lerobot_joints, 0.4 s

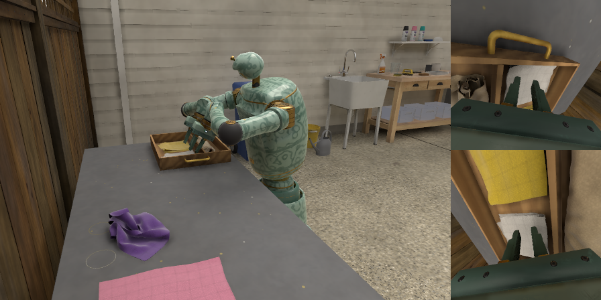R joints 92 23 -73 128 105 -135 52, 490 -48 69, 48 8 -87, -87 0 -49, 22. L joints 104 29 -84 131 100 -118 47, 487 63 69, 49 -8 -87, 87 0 49, 23. Torso joints 164. Base. Camera 807 1447 563, -31 -89 -33, -95 33 0
{"right_j1.pos": 92.1, "right_j2.pos": 23.5, "right_j3.pos": -72.8, "right_j4.pos": 128.1, "right_j5.pos": 104.8, "right_j6.pos": -134.9, "right_j7.pos": 51.7, "right_grip.pos": 20, "left_j1.pos": 104.1, "left_j2.pos": 28.7, "left_j3.pos": -84.3, "left_j4.pos": 130.6, "left_j5.pos": 100.1, "left_j6.pos": -117.6, "left_j7.pos": 47.0, "left_grip.pos": 21, "t1.pos": 163.6, "forward.pos": 0.0, "left.pos": 0.0, "turn_left.pos": 0.0}

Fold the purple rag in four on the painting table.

{"right_j1.pos": 99.3, "right_j2.pos": 24.7, "right_j3.pos": -69.0, "right_j4.pos": 123.6, "right_j5.pos": 117.5, "right_j6.pos": -134.8, "right_j7.pos": 49.5, "right_grip.pos": 25, "left_j1.pos": 110.2, "left_j2.pos": 30.6, "left_j3.pos": -80.1, "left_j4.pos": 126.2, "left_j5.pos": 111.9, "left_j6.pos": -117.0, "left_j7.pos": 41.3, "left_grip.pos": 23, "t1.pos": 163.8, "forward.pos": 0.0, "left.pos": 0.0, "turn_left.pos": 0.0}
